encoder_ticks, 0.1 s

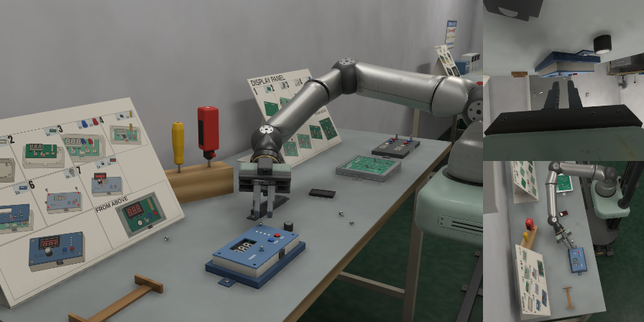R joints 16 81 70 105 -9 31 89, 369 440 63, -46 78 -42, -86 -51 -2, 15. Torso joints 486. Base. Camera -91 1180 422, 55 -79 -28, -82 -57 0
2228,2969,2850,3239,1942,2403,3057,15,486,0,0,2048

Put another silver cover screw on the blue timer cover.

2225,2843,2825,3305,1926,2379,3130,26,488,0,0,2048
